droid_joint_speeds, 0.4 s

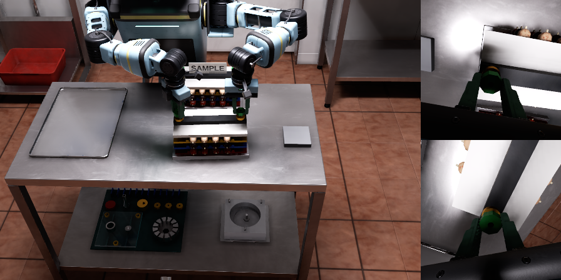R joints 122 -10 -88 59 -84 95 -60, 515 107 166, 0 0 -100, 78 62 0, 31. L joints 133 56 -102 100 101 -91 42, 504 327 167, 0 -1 -100, -1 -100 1, 31. Torso joints 427. Base. Camera 1780 314 1228, -72 -6 -69, -5 100 -3

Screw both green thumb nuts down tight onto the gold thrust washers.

[0.02, 0.00, -0.05, -0.01, 0.05, -0.04, 2.19, 0.76, -0.09, 0.01, 0.10, 0.00, -0.05, -0.04, -2.03, 0.76, 0.003, 0.000, 0.000, 0.000]
